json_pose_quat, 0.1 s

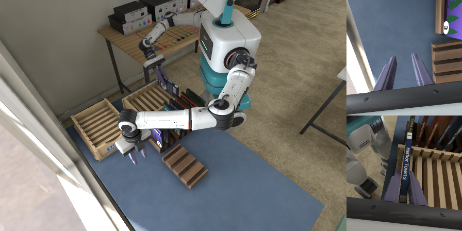R 343 -81 879, -38 62 -68, 86 52 0, 18. L 538 440 928, 0 0 -100, -85 -52 0, 38. Base. Camera 460 867 1693, -11 -63 -77, -98 18 -1
{"right": {"position": [0.343, -0.081, 0.879], "rotation": [0.346, -0.451, -0.799, -0.195], "gripper": 0.018}, "left": {"position": [0.538, 0.440, 0.928], "rotation": [0.000, -0.872, 0.490, 0.000], "gripper": 0.038}, "base": [0.000, 0.000, 0.000]}

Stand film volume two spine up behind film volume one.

{"right": {"position": [0.344, -0.081, 0.910]}}
